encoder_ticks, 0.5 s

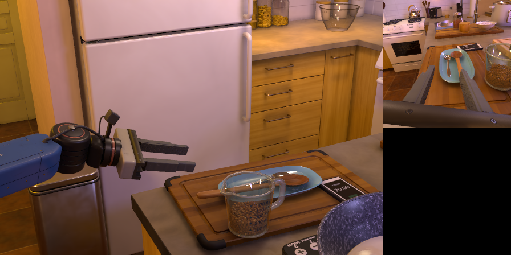R joints 14 -28 125 -73 37 -86, 694 -338 128, 61 -75 -27, -79 -57 -22, 54. Camera -239 -721 627, 86 34 -39, 35 -94 -3
2206,1734,3465,1214,2469,1068,54

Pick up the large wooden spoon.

2269,1697,3519,1150,2432,970,54
